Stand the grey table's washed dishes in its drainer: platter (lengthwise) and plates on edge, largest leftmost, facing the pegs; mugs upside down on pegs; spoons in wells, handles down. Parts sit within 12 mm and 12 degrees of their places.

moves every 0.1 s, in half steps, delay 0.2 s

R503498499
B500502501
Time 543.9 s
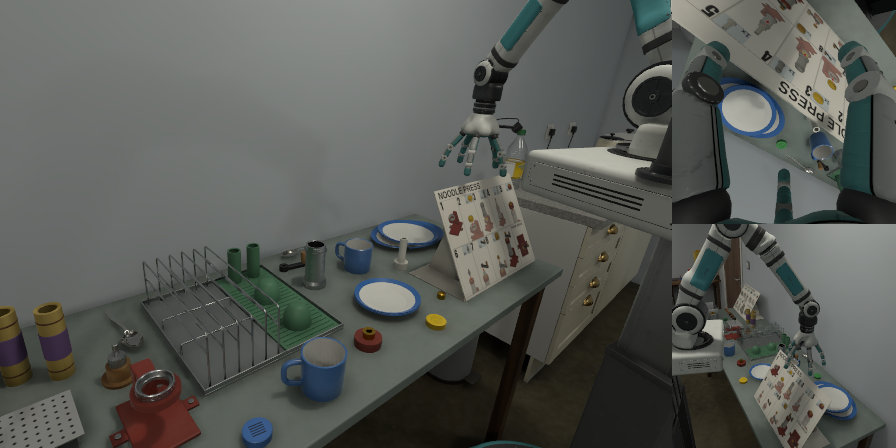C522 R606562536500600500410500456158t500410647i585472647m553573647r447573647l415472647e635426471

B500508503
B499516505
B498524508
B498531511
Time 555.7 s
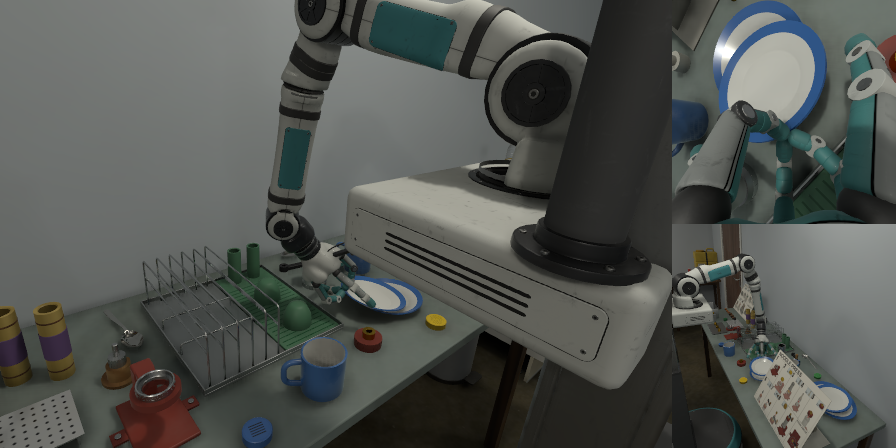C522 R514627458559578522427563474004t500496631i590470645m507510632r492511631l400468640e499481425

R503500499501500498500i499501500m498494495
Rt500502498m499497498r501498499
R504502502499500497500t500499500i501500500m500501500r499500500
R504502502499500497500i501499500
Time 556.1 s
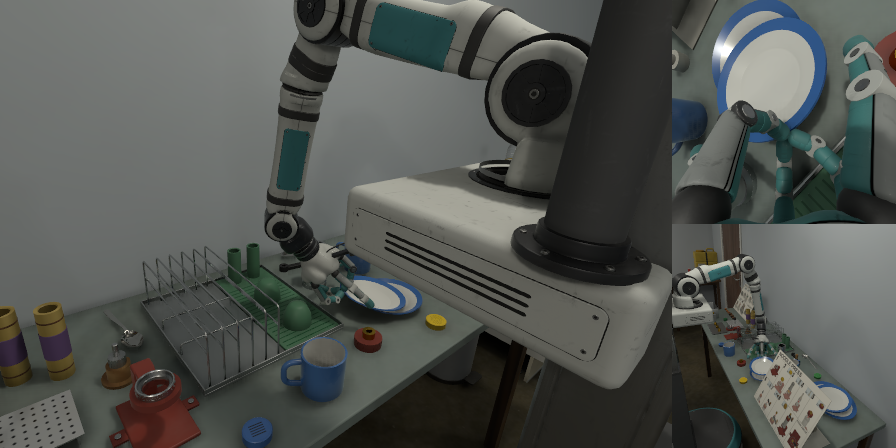C522 R514627458560577522427564474004t500496631i589471645m507510632r492511631l400468640e499481425

R504504502502500496500t500499500m501501500r499501500
Rt500498500m501501500r499502500
R503504499502500496500t500497500m502502500r499503500
R504504500t500492500i504499498m504505500r497505500l498499498
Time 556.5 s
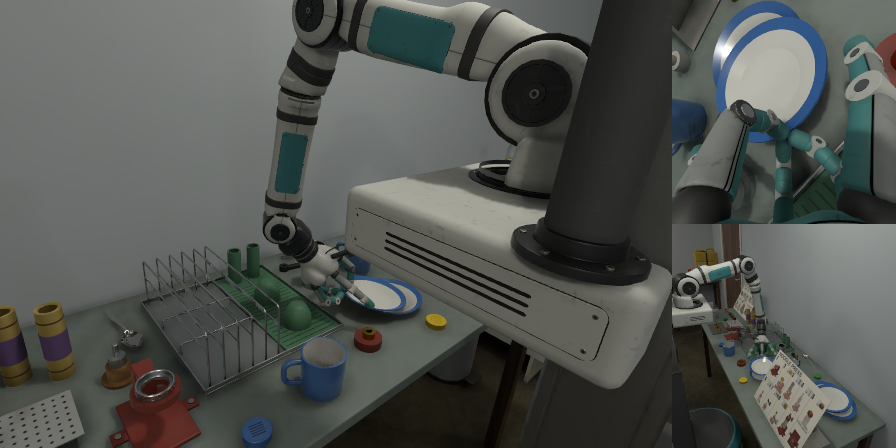C522 R514628458562576522429565474006t500494631i590470645m507511632r491511631l400468640e498483425

R508506501501500498500t500485501i512496493m505506500r495507501l493498495
R512506503t500488501i516495489r496505501l490497492
R512506503t500493501i516495489m502502500l491497493
R510504502t500499501i511497491m500500501r500500501l493498494
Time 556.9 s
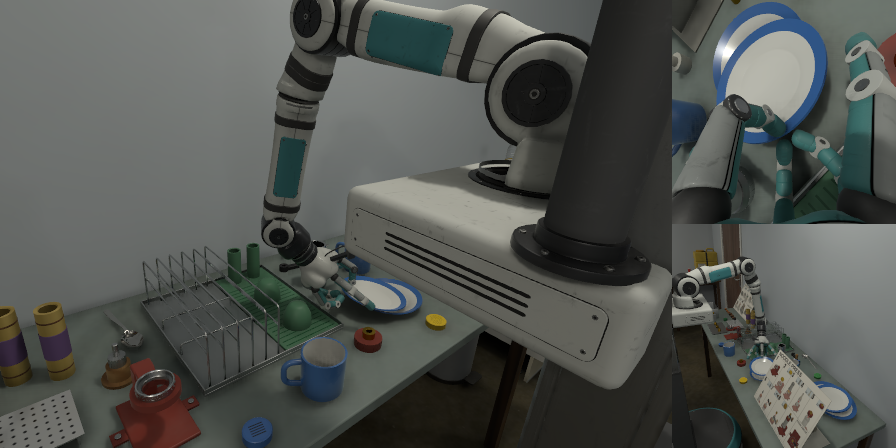C522 R515629458563574522430567475022t500483631i597468641m511516632r488517632l396466637e498485425

Ri508498494r501499500
Rr501498500l498499498
Ri504499496m500499500r501498500
Rl499499499
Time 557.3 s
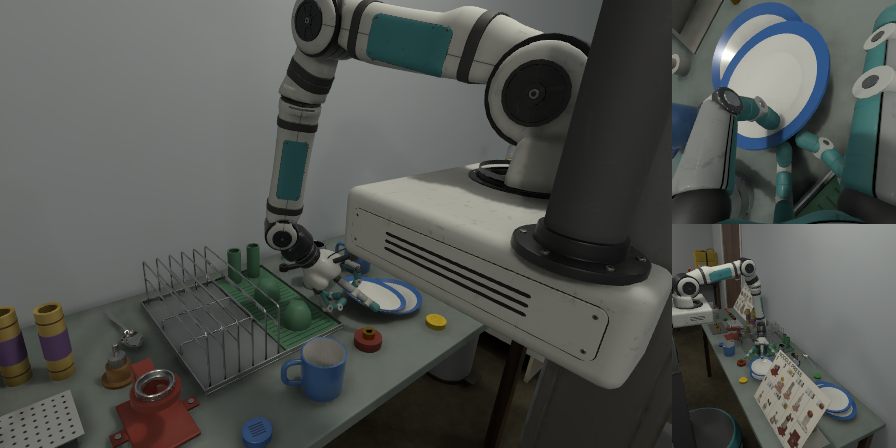C522 R517630459563574522430567475026t500480633i610464632m512517633r487518632l388464630e498486426

Rt500502500m499498499
Rt500505500m497496500r503497500
Ri503499497m497496500r503496500
Rt500505500m497496500r503496500
Rt500505500m497496500r503496500
Rt500505500m497496500r503496500
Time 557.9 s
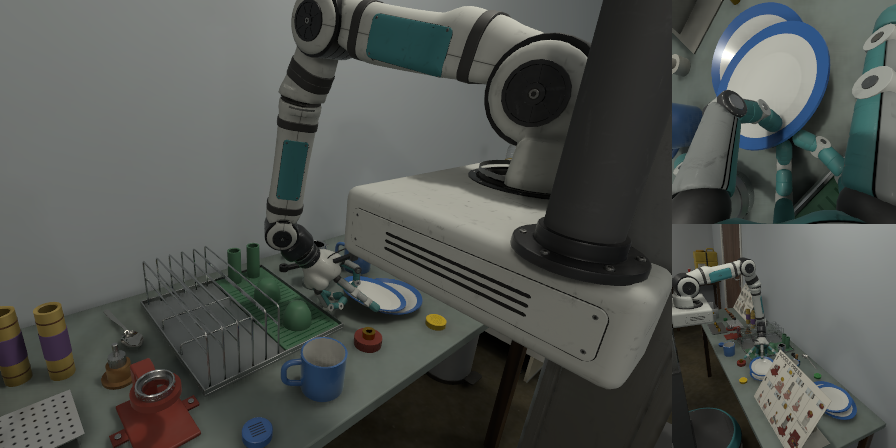C522 R517630459563574522430567475017t500484633i610464632m510513633r490514633l387463629e498486426

Rt500503500m497496500r503496500
Rt500499500m496495500r503495500
Rm496495500r503495500
Rm495494501r504495500
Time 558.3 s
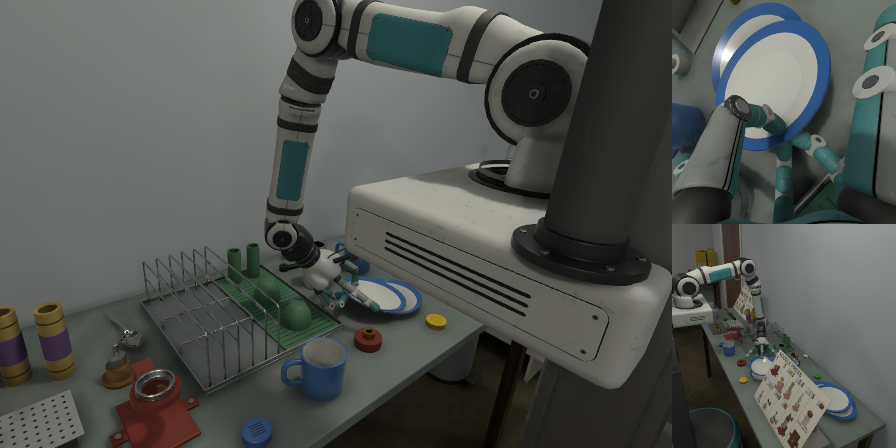C522 R517630459563574522430567475007t500489633i610464632m507509633r493510633l387463629e499486426

Rt500501499m498498498r503498499
R502490501t500504497i502499498m497498495r504498496l501500501
R502478501t500508494i499500500m495496492r506496493l503501503
R502462501t500511492i496501503m492493490r508493490l506502506
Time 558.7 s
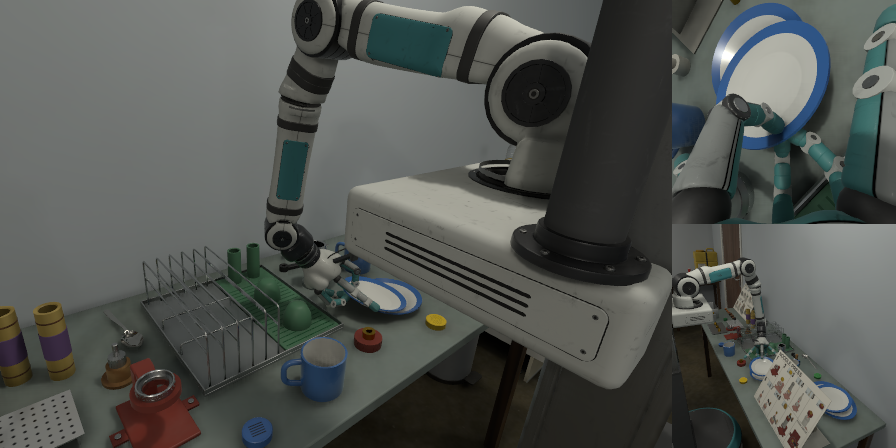C522 R517630459563574522430567475003t500487633i610464632m506505635r493506635l387463629e499485426

R503446499i494502505l508503507
R503432499i496502504l507503506
R500424500i498501502m492492491l506502505
R496420498499498502500i498501501r507493492l506502504
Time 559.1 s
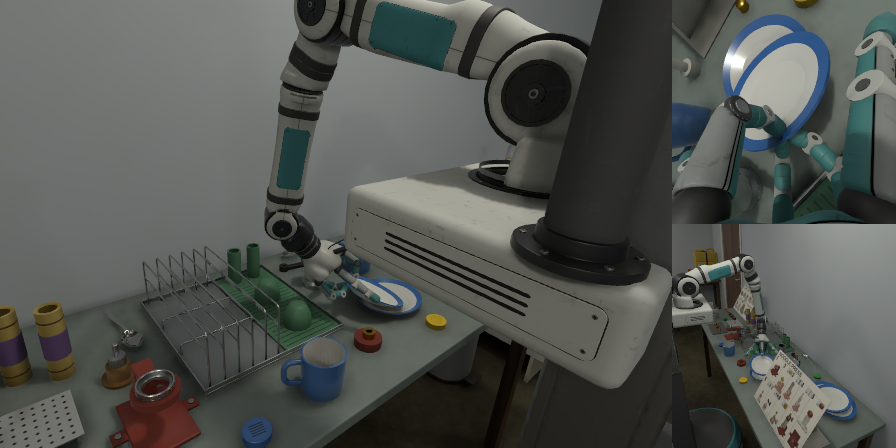C522 R516621459563575522430567475002t500490631i603466638m506505633r494506633l394465635e501475424

R489420495496498505500t500509494
R474422491492498514500
R457424483486496522500m491492491l505501503
R439424475482492531500i503499498l506502503
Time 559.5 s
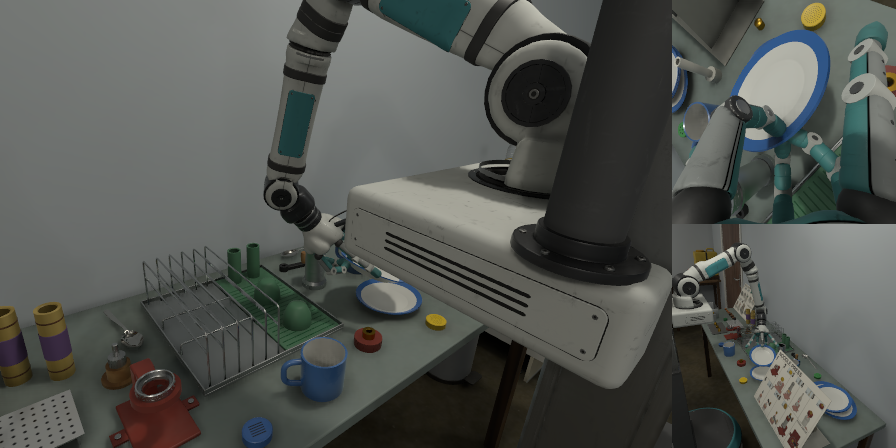C522 R514604458560577522428564472002t500490632i597469642m506505633r494506633l401468640e506459419

R423424471479490539500
R415426469477490542500
R412428471476488544500t500508494m492491490l504502502
R410428472474488543500
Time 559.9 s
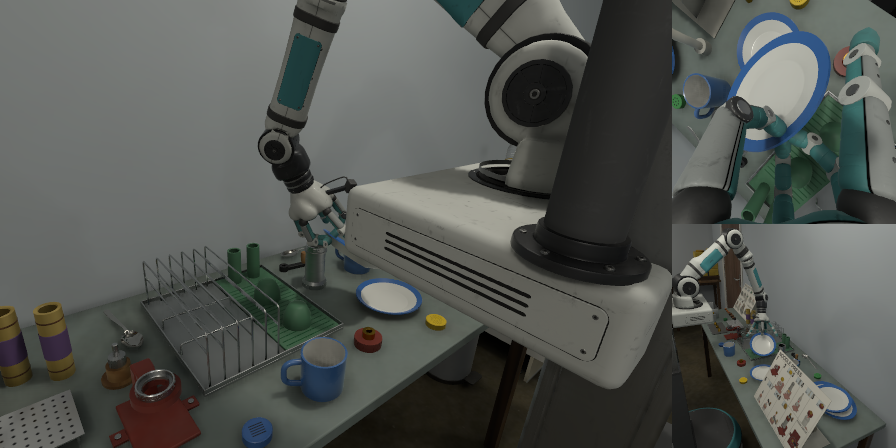C522 R499589452537592513417539461001t500490632i596469642m506505633r494506633l407470643e516441409

R408428475474488543500
R406434474472486544500
R407442473472486544500
R405454472469486545500
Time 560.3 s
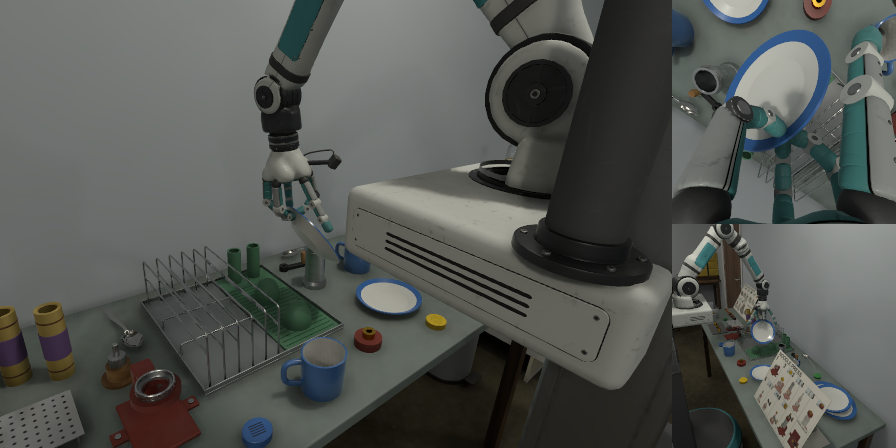C522 R478574446506600498414504449001t500491632i597469642m506505633r494506633l410471645e525433403

R404468469469484545500m492490489l501500500
R410484472473486543500
R423496475477490538500
R446504483483492530500
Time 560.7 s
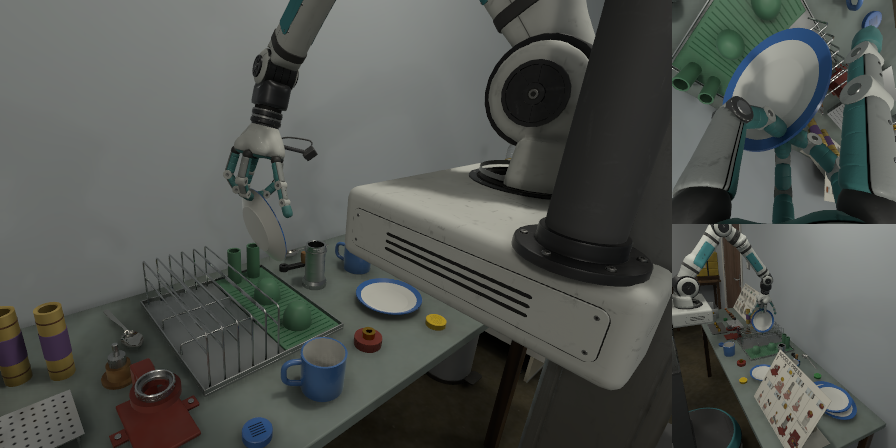C522 R456565439476594476425466443001t500491632i597469642m506505633r494506633l411471645e524434406

R468508488489496519500
R485506494
R496500498498500504500
R503498499
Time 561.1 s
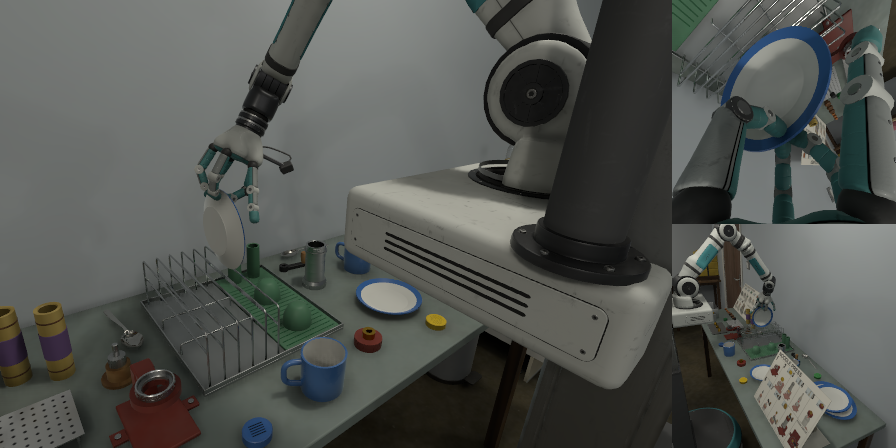C522 R445566435461585465436448444001t500491632i597469642m506505633r494506633l411471645e521438409

hold
Rt500507495m491489488
hold
R504500500
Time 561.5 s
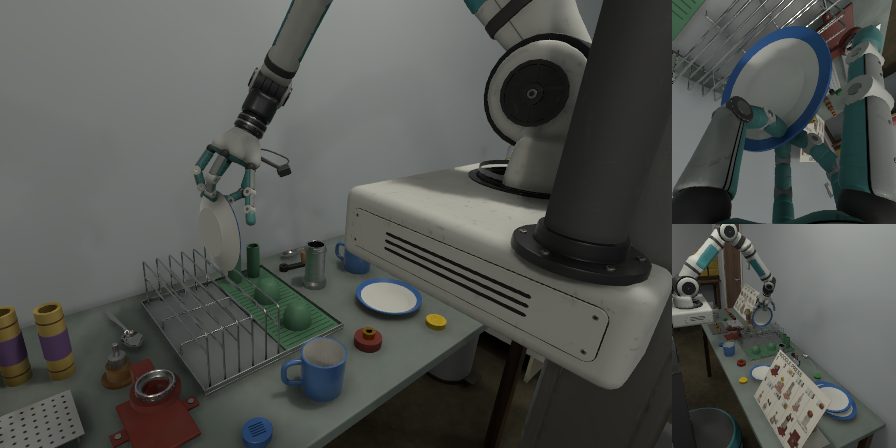C522 R444566435460585465436447444001t500490632i597469642m506505633r494506633l411471645e521438409

R504506500499502502500
R503514499497504501500
R503524499497504501500
R503534499499502502500
R504544500
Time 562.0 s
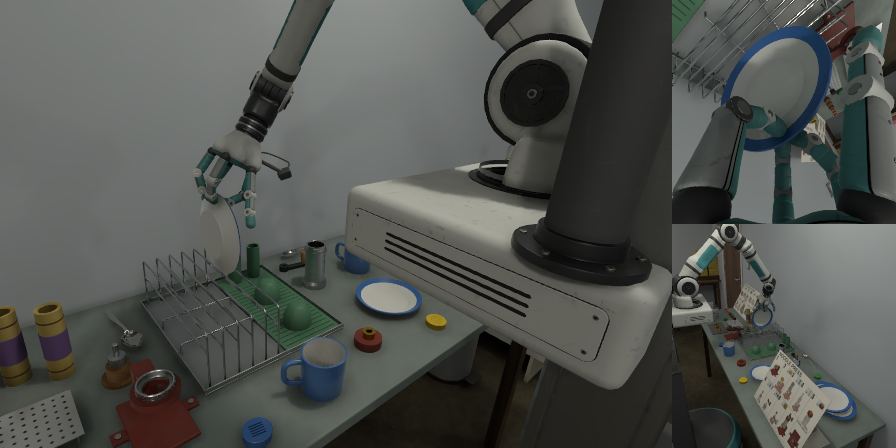C522 R444569435459584465435446446001t500490632i597469642m506505633r494506633l411471645e519440411

R504550502
R504552500503500499500
R506552501
R504552500503500499500m492492491
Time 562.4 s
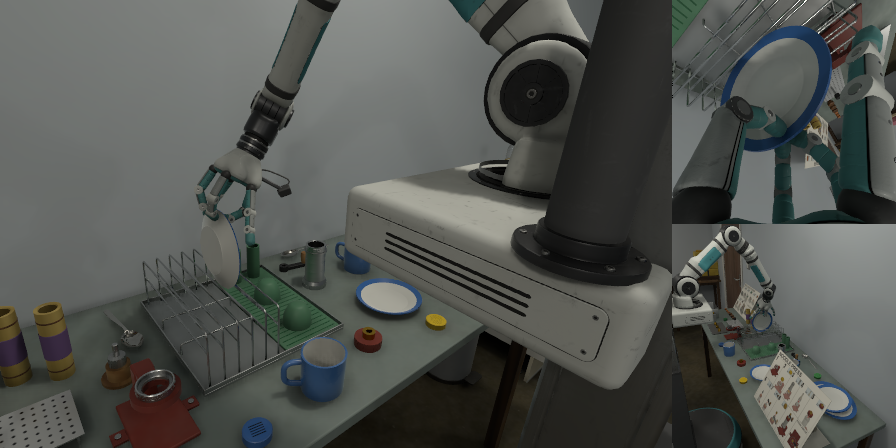C522 R444579435459584465435446446001t500490632i597469642m506505633r494506633l411471645e515446414

R504552500
R503548499501500498500
R503540499
R504530500
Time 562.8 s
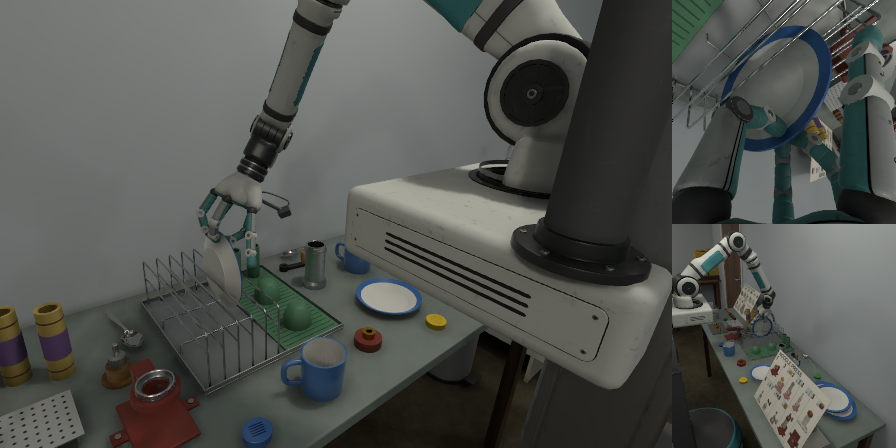C522 R445591435460585466435448445001t500490632i597469642m506505633r494506633l411471645e511453418

R504520502
R502510501
R503504499
hold
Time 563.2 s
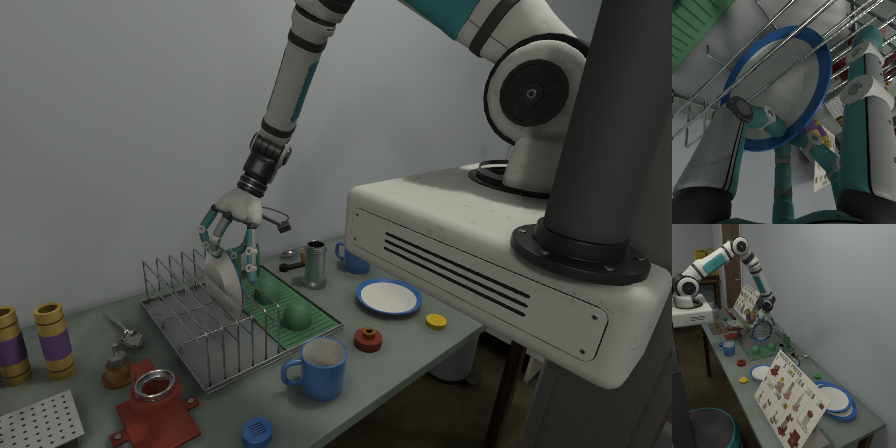C522 R445597435461585466435448445001t500490632i597468642m506505633r494506633l411471645e509457420

hold
hold
Rt500503498i501500499m496496496r504496496
R504496502t500500499i501500500m500499500r500499500
R504494502t500499500m500501500r500501500
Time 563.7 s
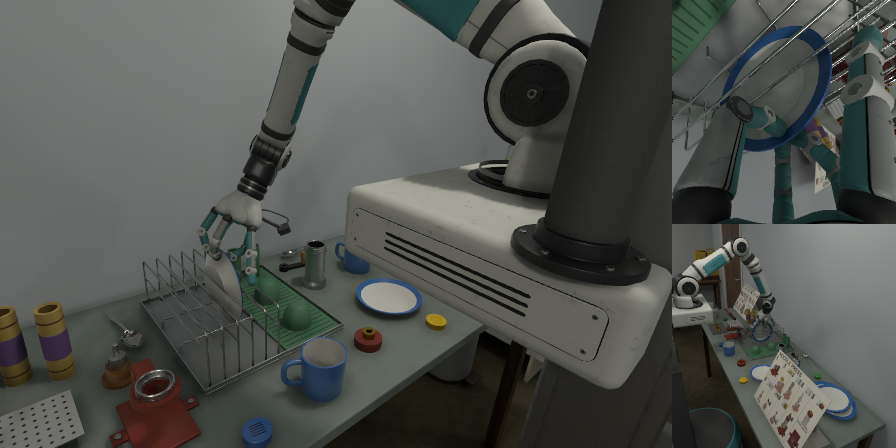C522 R445598435461585466435448445001t500490632i597469642m506505633r494506633l411471645e509457420

R504494502i501499499m500501500r500501500
R504494500t500499499m500501499r500501499
R504494500i501500500m501502499r499502499l498499499
R504494500t500495499i501500499m503505499r497505499l497499499
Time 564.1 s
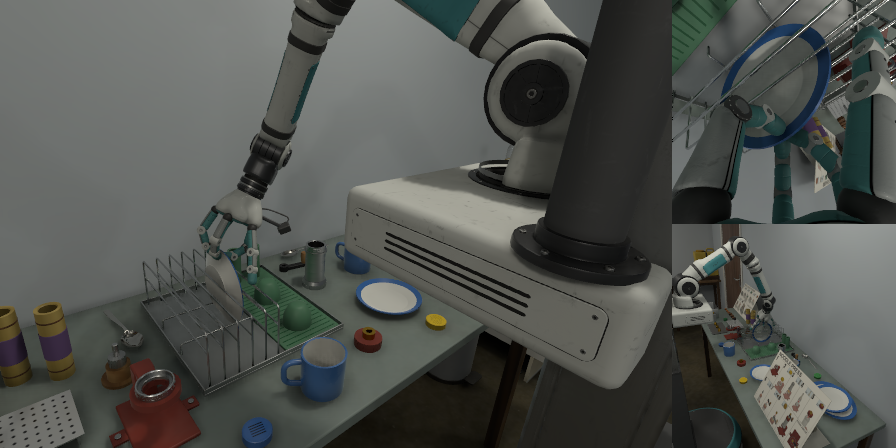C522 R445597435460585466435448445005t500489632i597468642m507506634r493507633l411471645e509457420

R505492502t500494501i508497494m503506500r498505500l487496493
R508484506t500496501i510497493m502505500l484495490
R510474507t500499501l485495490
R512458507i505498496r500501500l489496492
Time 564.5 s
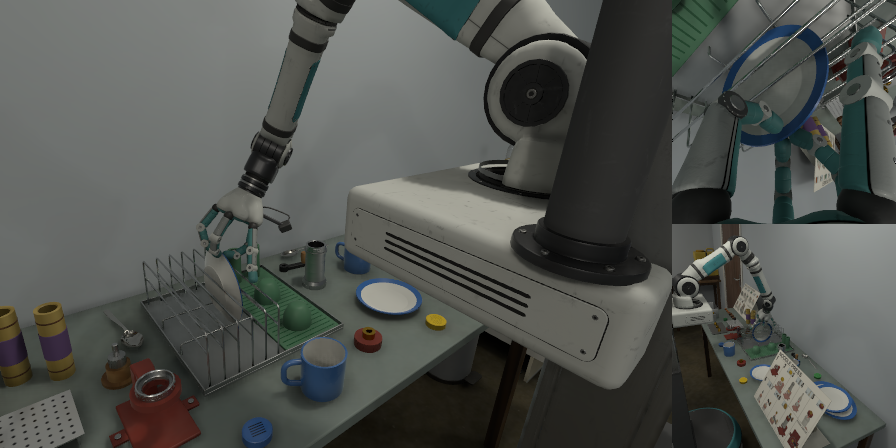C522 R446596436461585466435448445015t500483632i601467639m509511633r491512633l400468639e510455420

R514444508i506498494r500501500l492497494
R514434508i506498494
R510434507l498499498
R508448506
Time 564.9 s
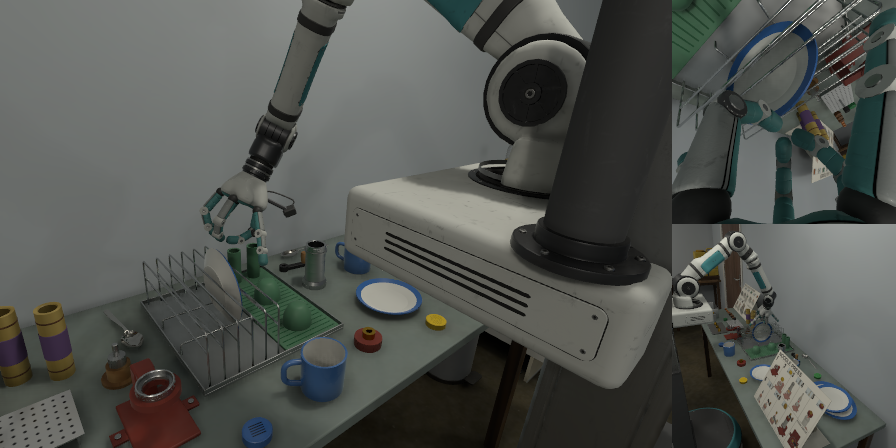C522 R448585437460585466435448445016t500484633i609465632m510513633r491513633l389464631e515448417

R507466503l498499498
R504482502
Ri501500500l499500499
hold
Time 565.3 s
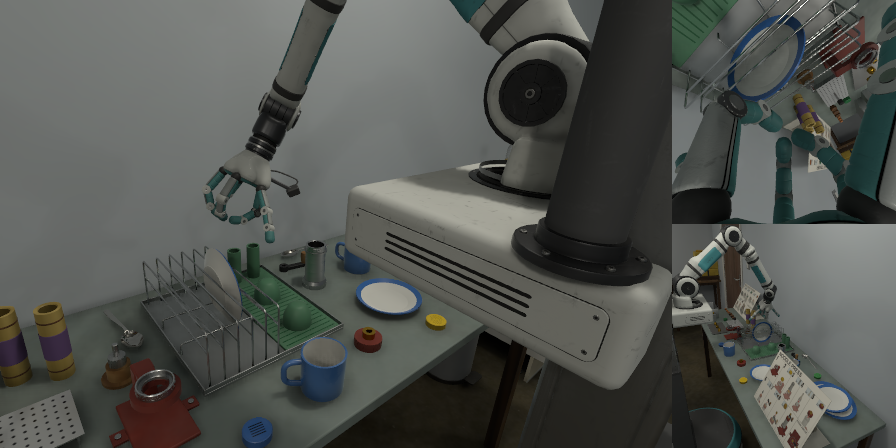C522 R449577438461585466435448445016t500484633i612464629m510513633r490513633l388463630e519443414

hold
Rm500501500
Rt500491507m505508507r495507507
Rt500471516m518526516r482526516
Rt500448516m530542516r470542516
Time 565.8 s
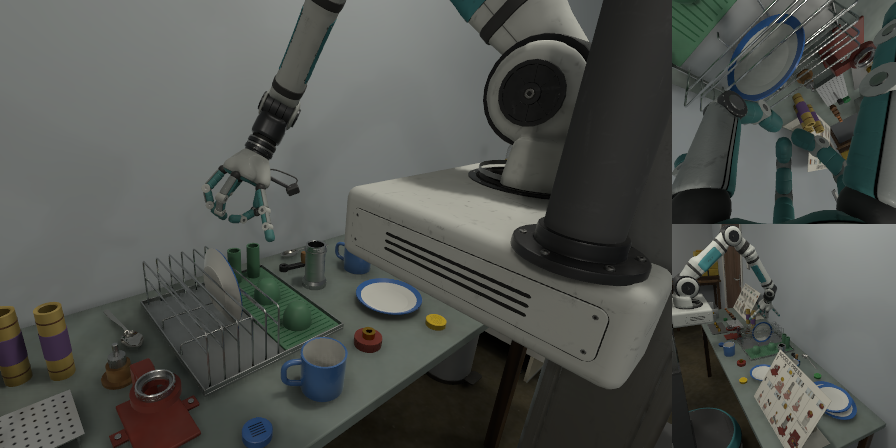C522 R449577438461585466435448445017t500483633i613464629m510513633r490513633l387463629e519443414

Rt500440507m537550507r463551507
Rt500456499m527537499r473537499
Rt500475496m516522496r484522496
Rm506508497
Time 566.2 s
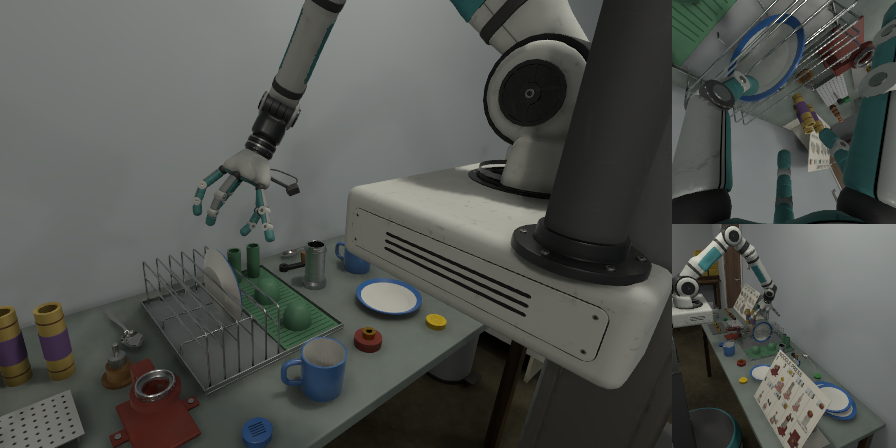C522 R449577438461585466435448445131t500425650i613464629m543559651r457559651l387463629e519443414

hold
Rr499501499
R506498501t500506500m499499500r501499500
R515504505502502495500t500511500m497496500r503496500
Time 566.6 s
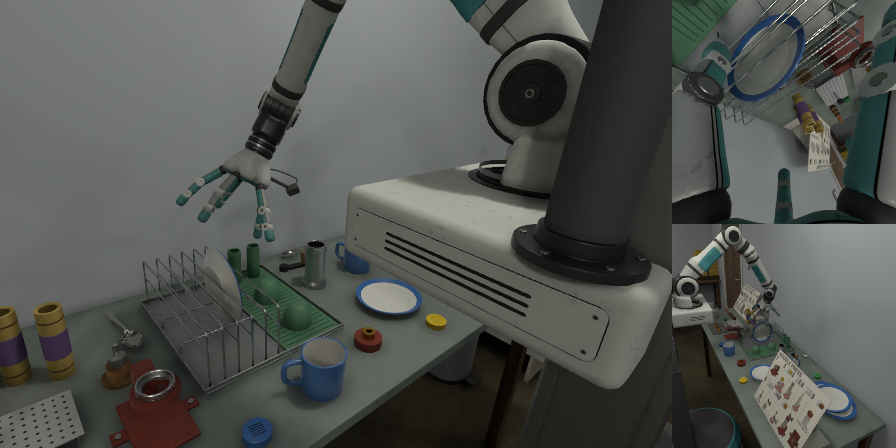C522 R449577438461585466435448445158t500410647i613464629m553572647r447573647l387463629e519443414

R529512508504506486500t500512500m495494500r505493500
R548522515507508475500t500509499m494492499r506492499
R568532523509512465500t500507499m494492499r506492499
R586540533512516457500t500505499m494492499r506492499
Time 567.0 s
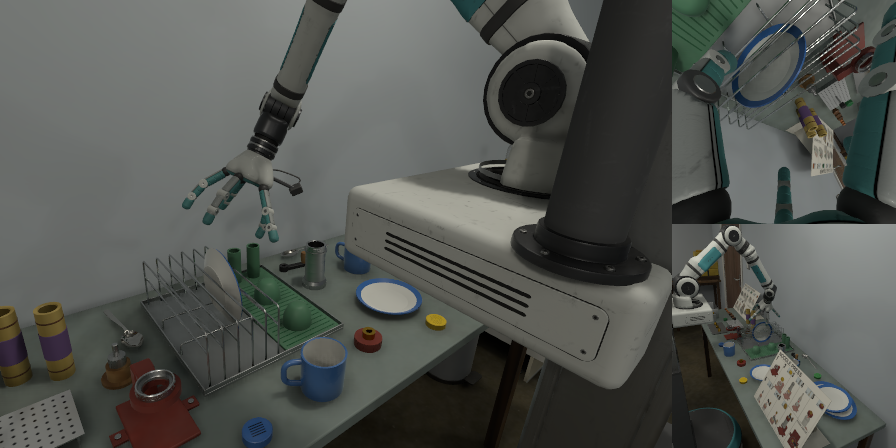C522 R453579440466589469429454446147t500421647i613464629m548567647r451567647l387463629e519443414

R600546537515520452500t500504500m494492500r506492500
R605550539518520449500t500505500m494492500r506491500
R608550538521520448500t500506500m494491500r506491500
R608550538522520449500t500507500m493491500r507490500
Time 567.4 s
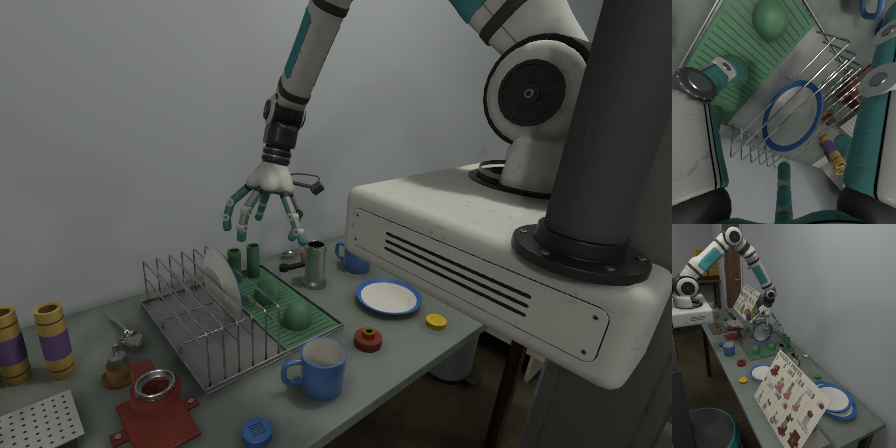C522 R472589447493598480413484454126t500428646i613464629m541557647r459557646l387463629e518446417

R608552538522520449500t500507500m493490500r507491500
R610552539526520450500t500508500m493490500r507490500
R608550538528520451500t500508500m493490500r507490500
R595542533527516459500t500508500m493490500r507490500
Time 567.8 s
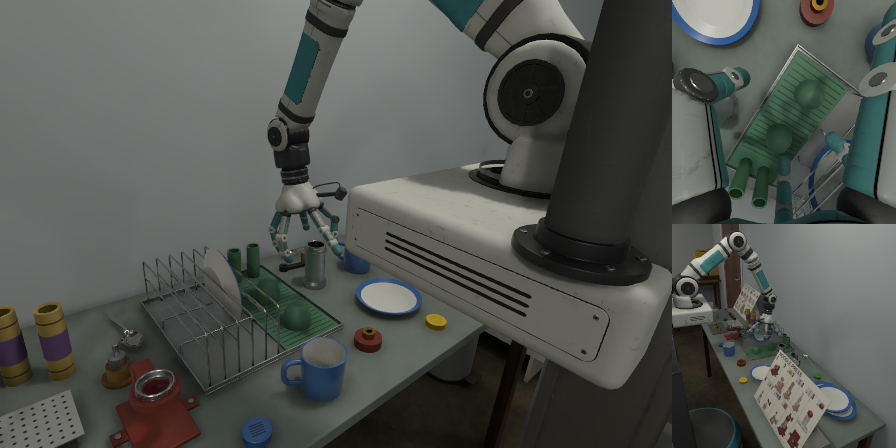C522 R496600456527596493408524468102t500437646i613464629m533546647r467546646l387463629e514454422

R578534527525512467500t500508500m493490500r507491500
R557524520519508476500t500509500m493490500r507491500
R538516512514506484500t500510500m493490500r507490500
R521508507t500511500m493491500r507490500
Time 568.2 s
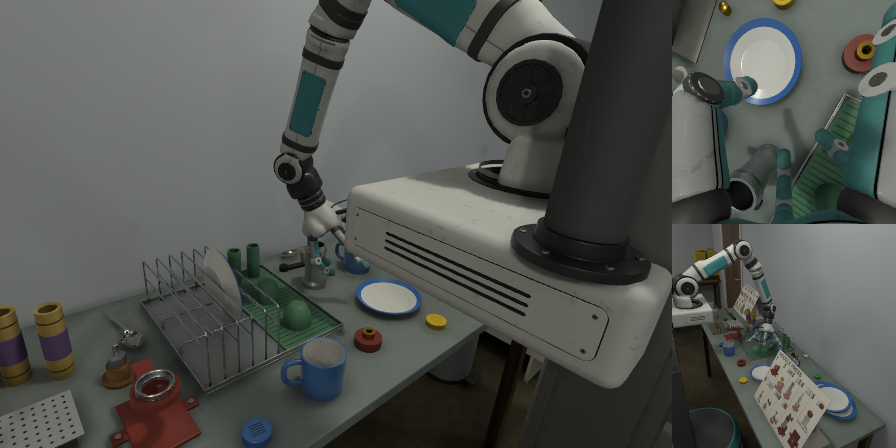C522 R515608463552585505416552485077t500447646i613464629m525534647r475535647l387463629e511464427

Rt500511500m493490500r507490500
Rt500511500m493490500r507491500
Rt500511500m494491500r507491500
Rt500511500m497495500r503495500
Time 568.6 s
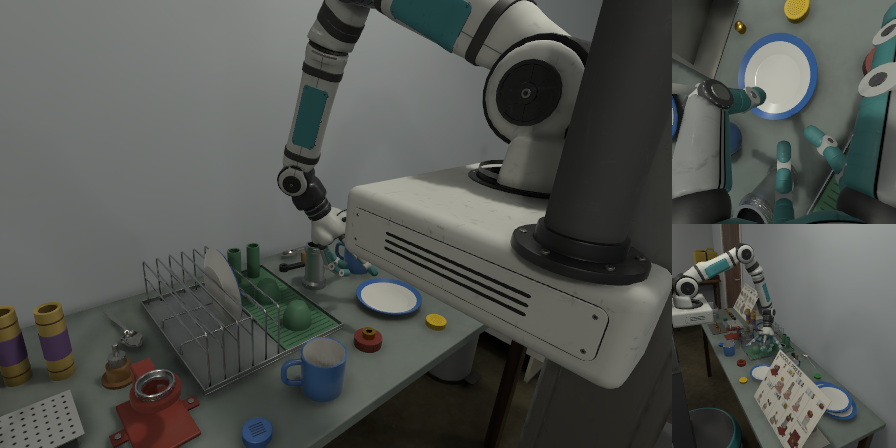C522 R518610464556582508419557489050t500460646i613464629m517523647r483524647l387463629e511465428

Rt500511500m498497499r503496499
R503498499t500511500
Rt500502498i499500500m497496498r503496498l501500501
Rt500501500i500499500m499500500r500499500l500500499
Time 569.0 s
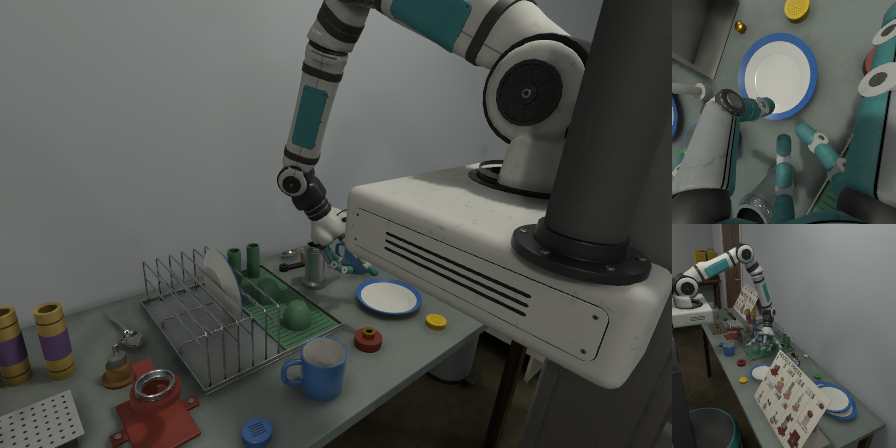C522 R518610464556582508419557489030t500474647i613464629m513517647r487517647l387463629e511465428

Rt500502500i500500499l500500499
R504508502t500502500i501500500m499499500r501499500l500500499
R507526505t500509496i496502504m495493496r505494496l502501502
R508550506501500498500t500501500i501500500m501500500r500501500l499500500
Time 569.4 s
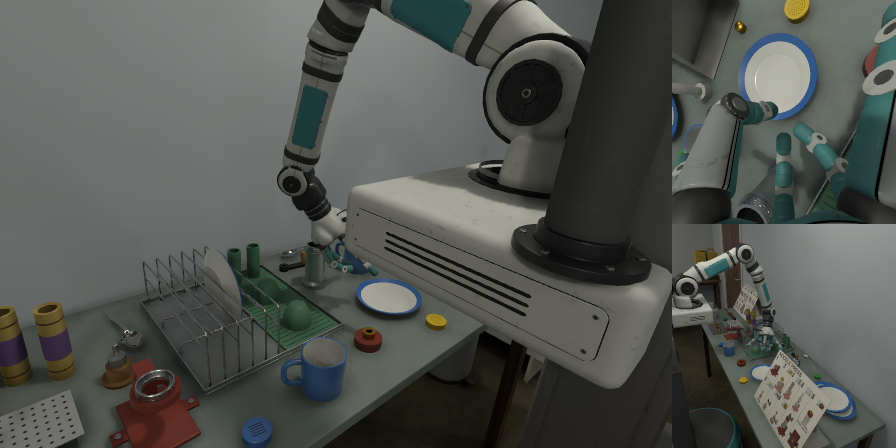C522 R518610464556582508419557489025t500477646i612463629m511516646r488515646l388464629e511466429

R512572507t500501500i500499500m500499500r501500500
R513580506t500504498i497501502m498497498r502497498l503501503
R512572503t500499502i501500499m502503502r498502502l500499500
R511556500t500501500i500501500m499500500r500499500l501500501
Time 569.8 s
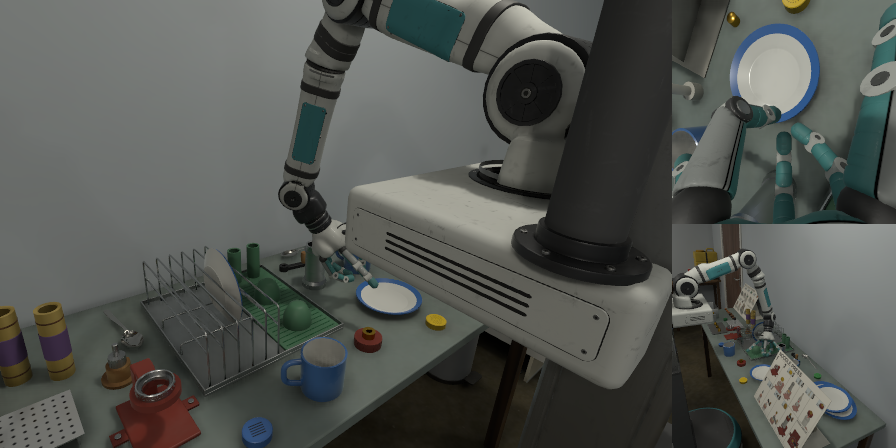C522 R520622466558581508419558489020t500481645i612463630m510514645r490514645l387463629e509478433

R513534501t500497502i503499497m503504502r497504502l498499498
R514518502t500499501
R517506501l499500499
R517500501
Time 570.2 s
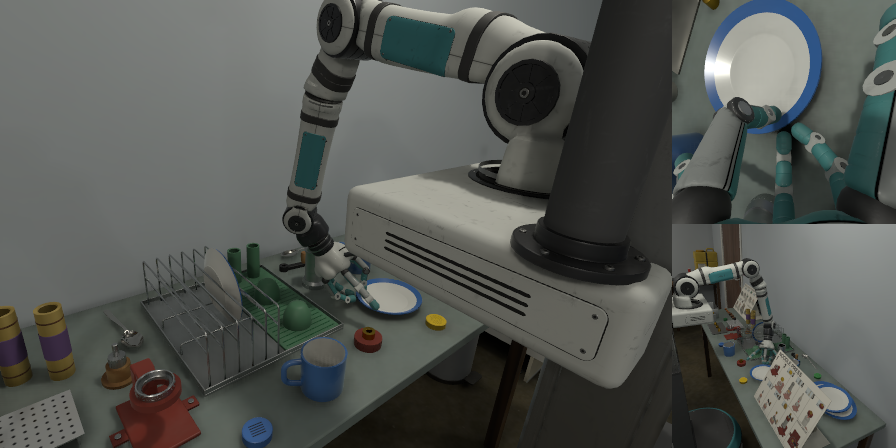C522 R522633466557581508419558489020t500481646i612464630m510514646r490514646l388463630e508486436

R513498501
R509498500
hold
hold
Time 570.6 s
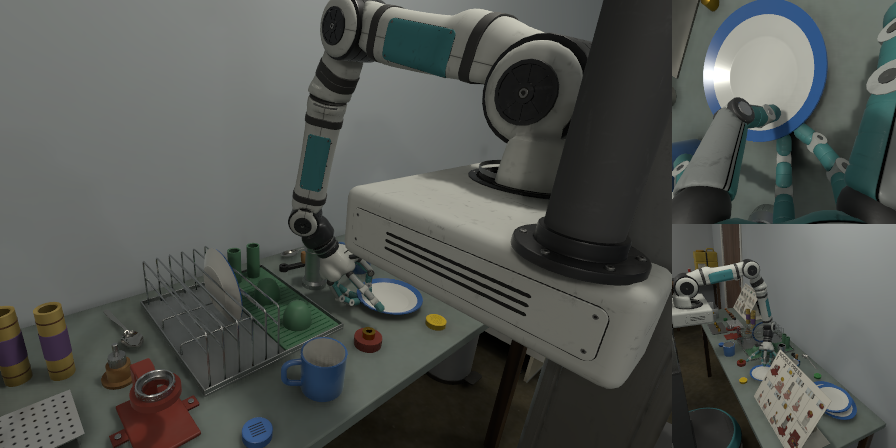C522 R525634467557582508419558489024t500480647i613463629m512516646r488516646l387463629e510486437

Rt500501500m499499500
Rt500505500m497497500r502497500
hold
Rt500505500m497496500r503496500
Rt500505500m497496500r503496500
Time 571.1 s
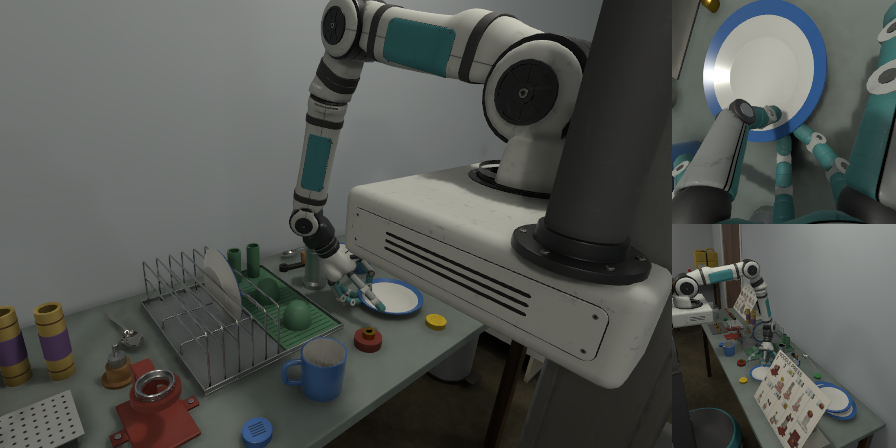C522 R525634467557582508419558489019t500484647i613463629m510515647r489515647l387463629e510486437

Rt500505500m497495500r503496500
Rt500505500m497495500r503496500
Rt500505500m497495500r503495500
Rt500505500m496495499r504495499
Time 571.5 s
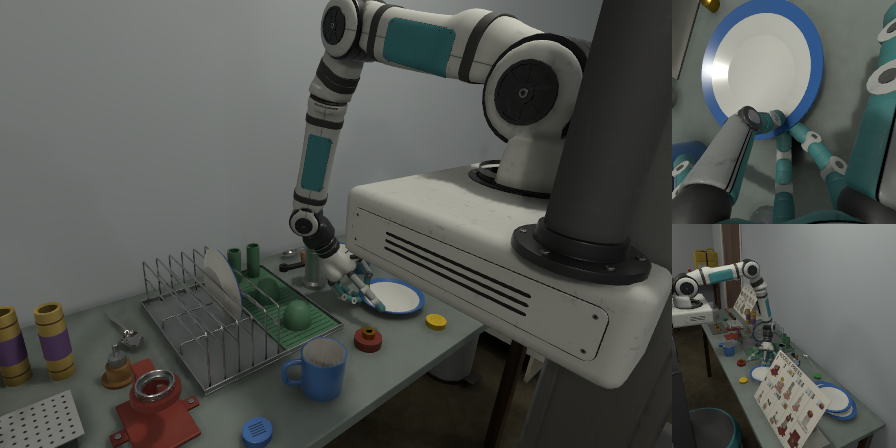C522 R525634467557582508419558489008t500490647i613463629m507510647r492511647l387463629e510486437

Rt500501500m499498499r503496499
Rt500509494i498501502m494492494r506493494l502501502
Rt500518487i496501504m489485488r511486489l505502505
R502498501t500525480i494502505m485480482r514481483l506502505
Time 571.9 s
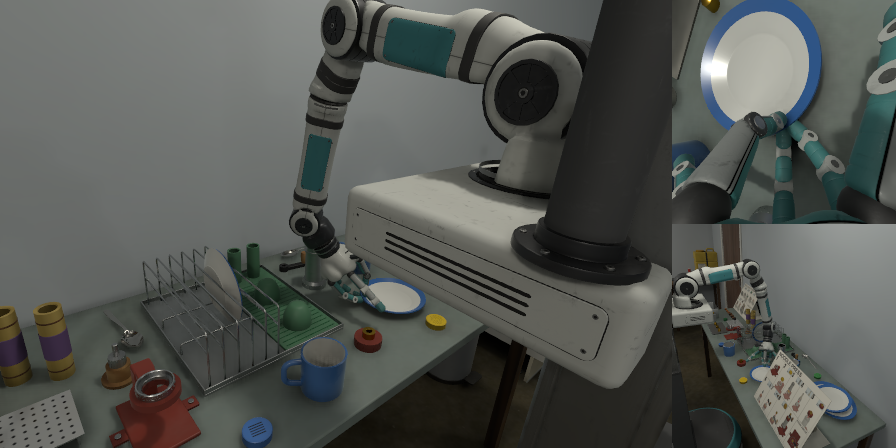C522 R525634467557582508419558489004t500492647i613464629m507508648r493509648l387463629e510486437

R502490501t500523482i494502505m485481483l506502505
R504480500t500522483i494502505l506502505
R504464500t500521484i494502505l506502505
R505448502i494502504l506502505
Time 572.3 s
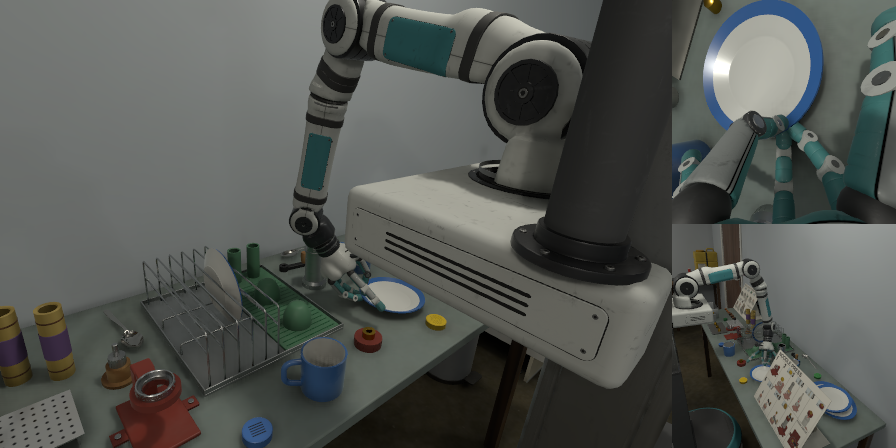C522 R525632467557582508419558489000t500495645i606466635m506508647r494508646l394466635e510484436

R508432501i494502504l506502504
R508424501i493502504r514483485l503501502
R506420501499500502500i493502504m486482485r514484486
R504418502i493502504l503501501
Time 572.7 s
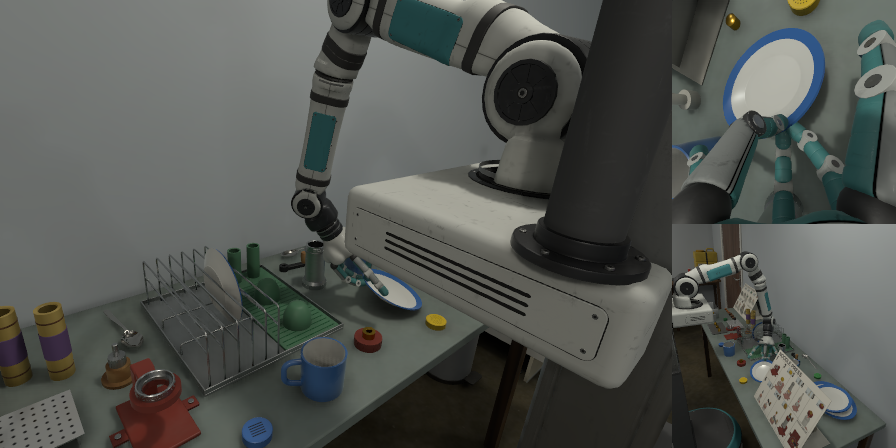C522 R526618467557582508419558489000t500494645i599468640m505506646r494506645l401468641e513472434

R491416500498498505500t500523483i493502503m486484486r513485487
R474414500495494511500i494502503l503501502
R453414497493492516500t500524482l505502503
R434412495490490522500
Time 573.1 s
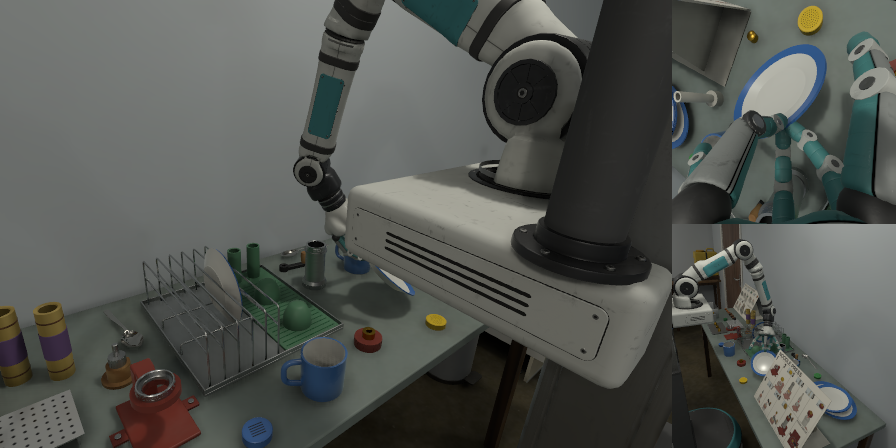C522 R524601467552585508416553486000t500493646i591471644m506506646r494506645l404469642e518456427

R423412492490488528500l503501501
R417412490488486532500
R414414487488484532500l502500501
R413414484487482534500
